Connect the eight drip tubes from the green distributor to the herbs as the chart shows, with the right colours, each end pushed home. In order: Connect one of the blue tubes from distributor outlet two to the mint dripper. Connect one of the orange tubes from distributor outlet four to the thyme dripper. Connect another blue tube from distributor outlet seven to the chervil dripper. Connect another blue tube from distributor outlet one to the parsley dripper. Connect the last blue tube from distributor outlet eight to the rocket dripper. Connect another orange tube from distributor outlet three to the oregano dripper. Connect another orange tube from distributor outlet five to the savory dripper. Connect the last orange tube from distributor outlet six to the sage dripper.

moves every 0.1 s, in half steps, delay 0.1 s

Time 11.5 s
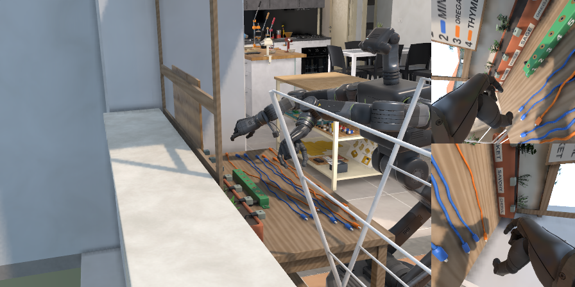C515 R520641782469567567410500457042t514508620i515586620m506544574r490540566l479539559e596605828 L563628635514585450597500526036t514489621i515418620m506457572r490460563l479461557e630578605

R491530512499494502500 L511564414479500494500r500500502l500500502
R491532512500492500500 L511572420479500494500t501501500
R491530512500492500500t502500500 L509574428478500496500t499500500
R495526509500492500500 L509568442478500496500
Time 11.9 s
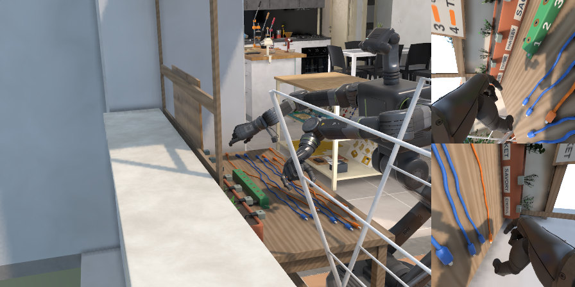C515 R517648785465567566412501453043t513507620i515586620m506544574r490540566l478539560e598607830 L565642617518576437596499526043t514493620i515414620m506456574r490460566l479461559e635584600

R498520506499494502500 L507556458481500495500t502500500
R499512504499496502500 L505538472486500496500
R499508502 L503524480492500498500
R500502500500498500500 L503510490496500501500
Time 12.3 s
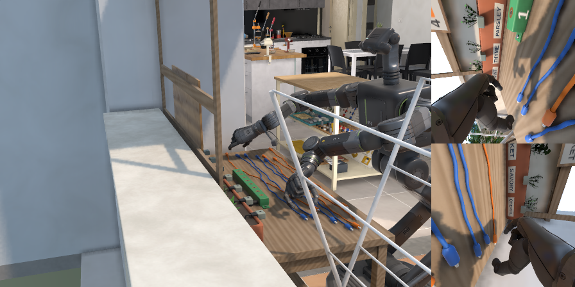C515 R516653786463567564414500450042t515507620i515586620m506544574r490540566l478539560e600608831 L566652609520568429596499527043t515493620i515414620m506456574r490460566l479461559e635590599

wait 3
L502498501
hold
L504496501
hold
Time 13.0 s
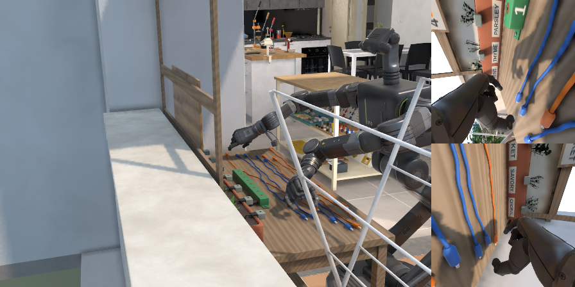C515 R516653786462567564414500449042t515507620i515586620m506544574r490540566l478539560e600608831 L566653608520567428596500527043t515493620i515414620m506456574r490460566l479461559e635591599

hold
hold
R492502492488504492500 L488504497514496504500
R484508483476508487500 L477510494527494507500
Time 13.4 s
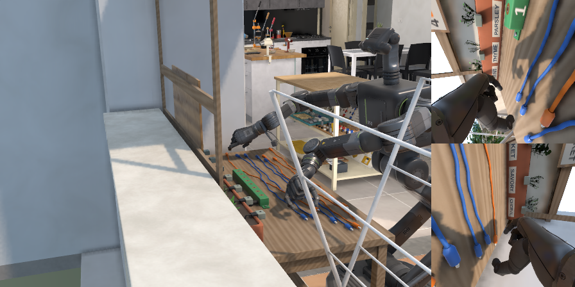C515 R516653786462567564414500449042t515507620i515586620m506544574r490540566l478539560e600608831 L566653608520567428596500526043t515493620i515414620m506456574r490460566l479461559e635591599

R479510478469510483500 L469514492535492509500
R481512480471510484500e485498486 L471516492532492511500
R489514489480506490500e489498489 L483518495521494508500
R497520497 L496520499
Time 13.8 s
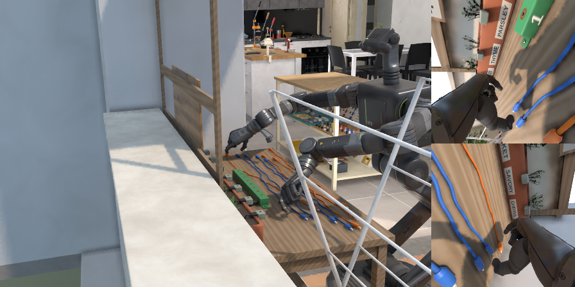C515 R513656782474581552411500455042t515507620i515586620m506544574r490540566l478539560e597608828 L561656607519581444595500531043t515493620i515414620m506456574r490460566l479461559e637593598

R502520501 L502520501
R502516501 L502516501
R502512499 L502514501
R502510499 L500510500
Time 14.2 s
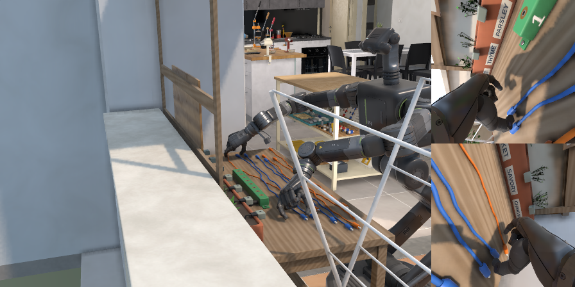C515 R512660781475583550410500456042t515507620i515586620m506544574r490540566l478539560e597609828 L560661607518583447595500533043t515493620i515414620m506456574r490460566l479461559e637595598

R499504498 L497504497
R493500496 L491500495
R489498495 L487500494
R489498493 L485500494
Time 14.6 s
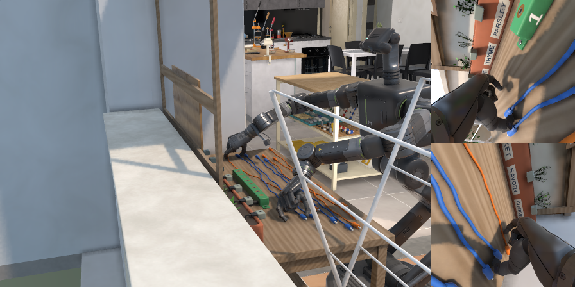C515 R512662781475583550410500455043t515507620i515586620m506544574r490540566l478539560e596610827 L559662607518583447595500533043t515493620i515414620m506456574r490460566l479461559e636596599

R491498494 L485498494e490494508
R491498495t501500499 L485498494t501500499
R491498495 L485498494
R493496494t501502497i500498496 L489498495t500498497i500502496
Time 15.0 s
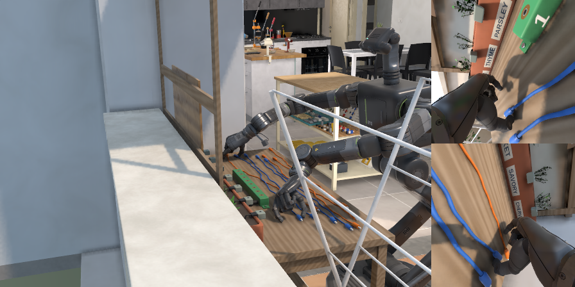C515 R509662780476583550410500455043t515507619i515586620m506544574r490540566l478539560e595610825 L555662606518583447595500532043t515493619i515414620m506456574r490460566l479461559e634596600

R497486497t501508489i501492487 L495488496t501492489i501508487
R502476501t501512488i501489488 L502476501t501488488i501511488
R507470504t501511491i501490493 L506470500t501489492i501510493
R509474505502500501500t501509497i501490499 L510474501t501490497i501510499
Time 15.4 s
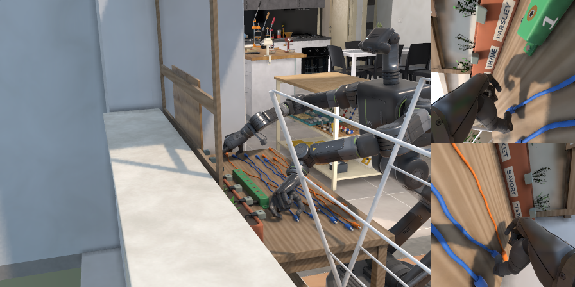C515 R508660779475583550410500455030t516515609i516577609m506544574r490540566l478539560e594610825 L554660605518583447595500532031t516485609i516423609m506456574r490460566l479461559e634595601

R509480506507500504500t501509499i500495500 L510482501494500498500t501490499i500505500
R509488505513500506500t501507500i501495500 L512488501487500494500i501505500
R511496507516500509500t500499499i501496498m500500499r500500499l501500499 L514496504481500493500t500501499i501504498m500500499
R512498508518500509500t500507496i502487494m500500497r500500497l501500498 L516498502479500494500t500493496i502514494m500500497r500499498l500499498
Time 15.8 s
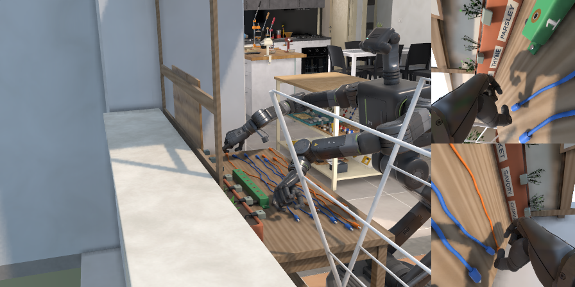C515 R509656781474580553411500455014t517527606i517569608m506544574r490540566l478539560e595609826 L556656605520580444595500532014t517473606i517431608m506456574r490460566l479461559e634593600

R516500511518500509500t500499500i500499500m501500500r501500500l501500500 L518502503479500494500t500501500i500501500m500501500r500499500l500500501
R516500509518500509500t500501501m500500501r500500501l500500501 L518500503481500493500t500500501i499498502m500500501r500500501l500500501
R512502508516500509500t500502500i500499501m500500501r500501500l499500500 L516502502483500493500i499494503
R509500505513500506500t500500501i499502501m500500501r500500501l500500501 L512500501487500494500
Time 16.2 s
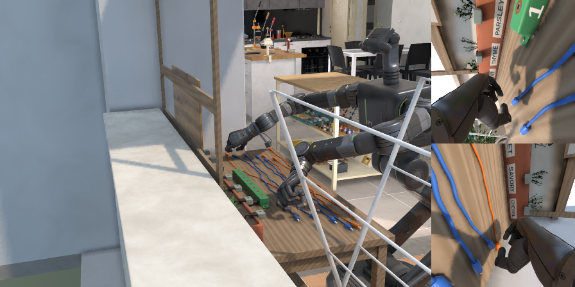C515 R512656783469571563411500455011t517528605i518564607m507544573r490540566l479539559e595610826 L559656606523571433595500532010t517472606i518436607m506457574r490460566l478461559e632594602

Le492496506
Rr500500501
hold
R502496501
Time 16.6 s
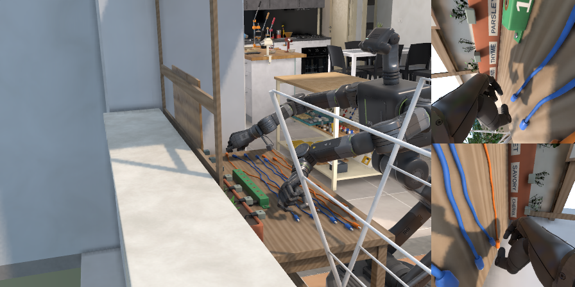C515 R513656784467567567411500455011t517528606i517566608m507544574r490540567l479539560e595610826 L560656606525566429595499532012t517472606i518434608m506456574r490460566l478461560e630593604

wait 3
R502498501
hold
R502498501
R502498501
hold
hold
R504510501499488502500 L503512503499516502500
R506522502499478502500 L503524505499530502500
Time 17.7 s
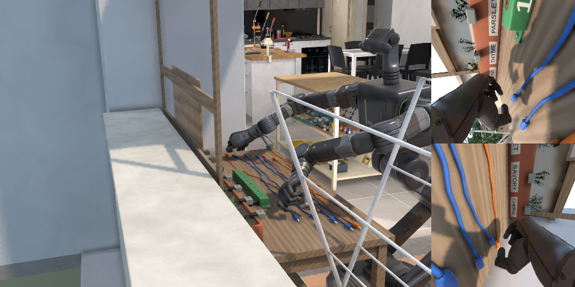C515 R513656784467567567411500455011t517528606i517566608m507544574r490540567l479539560e595610826 L560656606525566429595499532012t517472606i518434608m506456574r490460566l478461560e630593604

R507526504499482502500 L507530504500528500500
R504522501e503500503 L504524501500518500500
R502520501 L502520499
R501514498 L501514498
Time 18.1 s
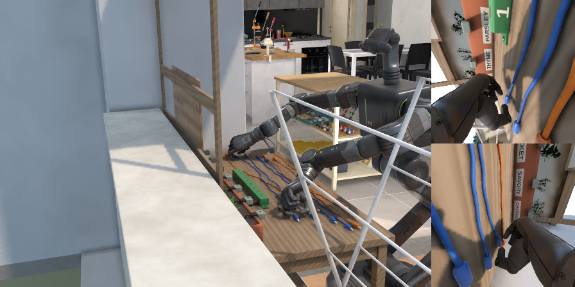C515 R513661784459567563416499446011t517528606i517566608m507544574r490540567l479539560e598611829 L560662606512566426599500516012t517472606i518434608m506456574r490460566l478461560e634595600

R502510499 L502510499
R502506499 L502506501
hold
Rt501500500 Lt501499500
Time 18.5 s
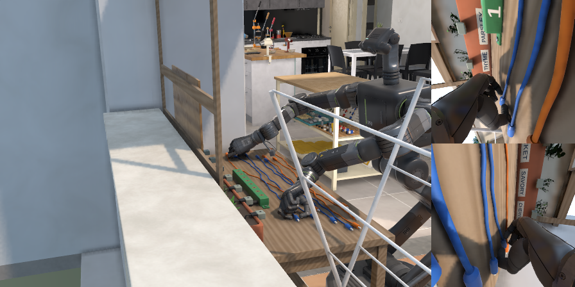C515 R513664784459567563416499446011t517528606i517566608m507544574r490540567l479539560e598611829 L560664606511566426599500515012t517472606i518434608m506456574r490460566l478461560e634596601

hold
Rt501505500i501495500 Lt501495500i501505500
hold
Ri501495500 Li500505500
